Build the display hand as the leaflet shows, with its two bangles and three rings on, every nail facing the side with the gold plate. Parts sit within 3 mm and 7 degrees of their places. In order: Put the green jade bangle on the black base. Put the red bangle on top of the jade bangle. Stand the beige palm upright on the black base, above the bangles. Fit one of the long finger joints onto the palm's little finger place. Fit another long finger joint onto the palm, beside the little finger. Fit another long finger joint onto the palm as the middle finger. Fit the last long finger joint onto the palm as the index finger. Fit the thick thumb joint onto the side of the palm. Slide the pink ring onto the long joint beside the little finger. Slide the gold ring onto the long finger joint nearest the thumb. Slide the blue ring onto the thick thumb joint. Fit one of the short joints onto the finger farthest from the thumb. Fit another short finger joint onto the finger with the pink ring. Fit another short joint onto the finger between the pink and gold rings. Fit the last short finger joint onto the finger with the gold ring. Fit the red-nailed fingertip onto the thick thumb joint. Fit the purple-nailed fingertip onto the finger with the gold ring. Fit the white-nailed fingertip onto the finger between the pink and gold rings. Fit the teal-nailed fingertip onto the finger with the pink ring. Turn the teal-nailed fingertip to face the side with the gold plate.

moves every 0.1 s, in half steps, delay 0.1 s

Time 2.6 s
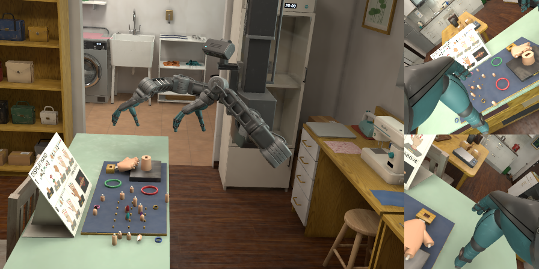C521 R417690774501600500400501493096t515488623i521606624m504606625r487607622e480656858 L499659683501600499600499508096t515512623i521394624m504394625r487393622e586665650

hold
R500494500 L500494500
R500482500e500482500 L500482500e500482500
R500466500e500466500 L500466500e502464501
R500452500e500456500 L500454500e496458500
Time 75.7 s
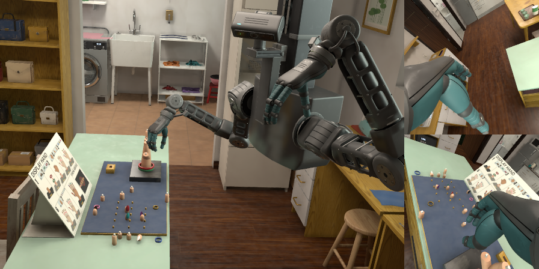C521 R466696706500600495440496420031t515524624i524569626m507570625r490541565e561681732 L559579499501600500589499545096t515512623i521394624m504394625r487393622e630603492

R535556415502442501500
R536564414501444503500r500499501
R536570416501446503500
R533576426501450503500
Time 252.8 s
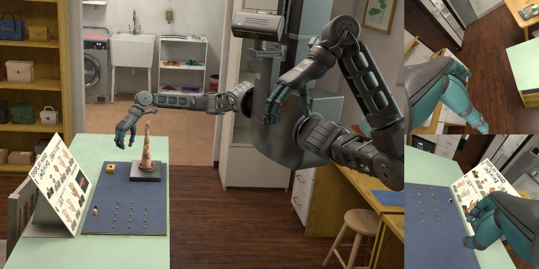C521 R428692696498600492439493421031t515524624i524570626m506570625r490541566e525649751 L559579499501600500589499545096t515512623i521394624m504394625r487393622e630603492

R470550420499482502500
R472544425499482502500e439502469
R471538430501484503500e452546453
R473536424501482503500e457570437
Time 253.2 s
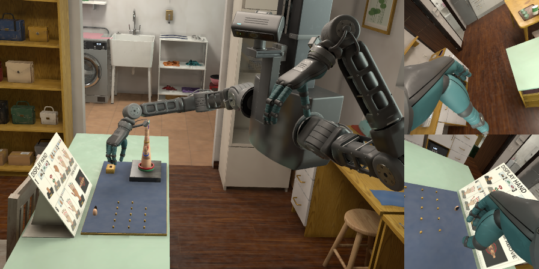C521 R421702680498600493450493414031t515524624i524570626m506570625r490541566e512650744 L559579499501600500589499545096t515512623i521394624m504394625r487393622e630603492

R470540410502480501500e448570422
R461544397503478502500
R460550392503476502500
R464556397502478501500
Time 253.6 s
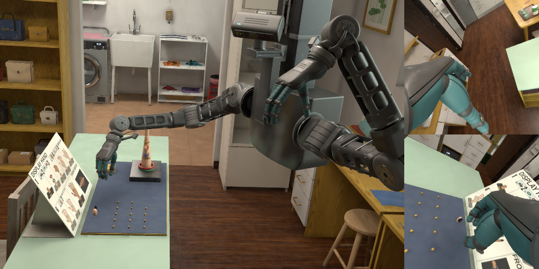C521 R413713655499600494467494406031t515524624i524570626m506570625r490541566e500663724 L559579499501600500589499545096t515512623i521394624m504394625r487393622e630603492

R470566410501482503500
R475570427501484503500
R485560453502490501500
R492544476502494501500
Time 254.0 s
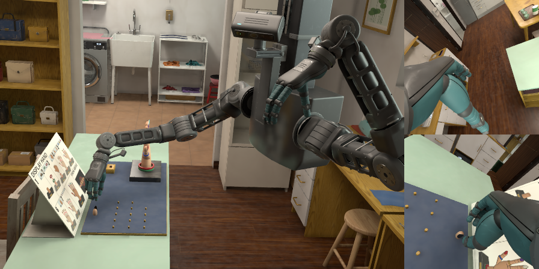C521 R409727642499600495477495403031t515524624i524570626m506570625r490541566e493669705 L559579499501600500589499545096t515512623i521394624m504394625r487393622e630603492

R496524495
R500508500
hold
hold
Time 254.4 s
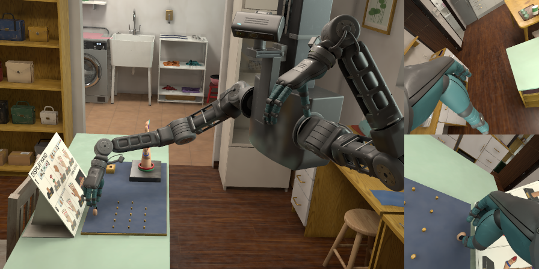C521 R409729641499600495478495403031t515524624i524570626m506570625r490541566e492669703 L559579499501600500589499545096t515512623i521394624m504394625r487393622e630603492

R499514502500502500500
R496530502499504502500
R499538502
R500538500
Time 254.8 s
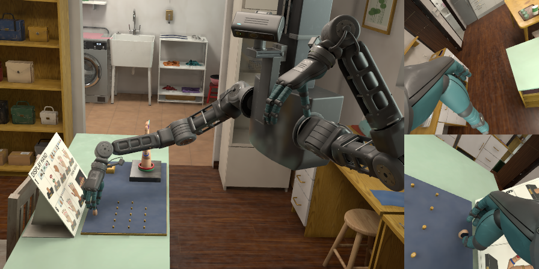C521 R408735642498600495476494403031t515524624i524570626m506570625r490541566e493671702 L559579499501600500589499545096t515512623i521394624m504394625r487393622e630603492

R498530499
R498520499
hold
hold
